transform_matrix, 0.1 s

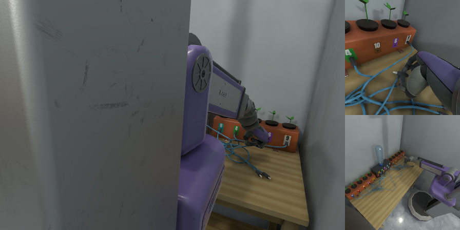R 674 -163 45, 29 22 -93, 47 -88 -6, 0, tips 15 37 105, 20 56 102, 7 32 70, -8 28 64, -17 31 56. Base. Camera -294 -174 444, 89 35 -30, 38 -92 5
matrix: 0.831 0.473 0.295 0.674 0.422 -0.879 0.221 -0.163 0.364 -0.059 -0.930 0.045; gripper: 0.000; thumb: 0.015 0.037 0.105; index: 0.020 0.056 0.102; middle: 0.007 0.032 0.070; ring: -0.008 0.028 0.064; little: -0.017 0.031 0.056
base: 0.000 0.000 0.000

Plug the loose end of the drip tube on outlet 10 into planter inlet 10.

matrix: 0.912 0.161 0.377 0.700 0.134 -0.986 0.097 -0.156 0.387 -0.038 -0.921 0.043; thumb: 0.021 0.063 0.083; index: 0.025 0.034 0.083; middle: 0.007 0.033 0.070; ring: -0.008 0.028 0.063; little: -0.016 0.031 0.057
